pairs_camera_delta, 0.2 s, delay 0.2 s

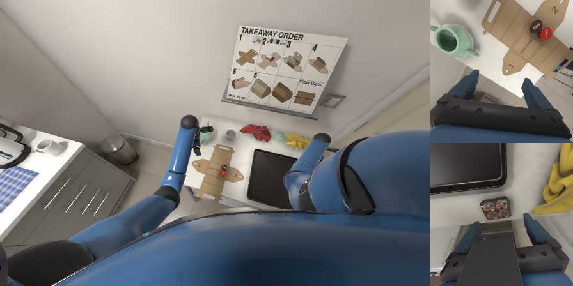R 616 106 898, 34 54 77, 19 -84 51, 94. L -97 16 825, 6 46 89, 12 88 -46, 94. Base. Camera 906, 0 -52 -85

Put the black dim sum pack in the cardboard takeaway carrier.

R: position x=+12 y=+33 z=+28 rotation rx=+0.0 ry=-0.3 rz=-0.4 | L: position x=+0 y=+0 z=+0 | base forward=+0 left=+0 turn_left=+0.0
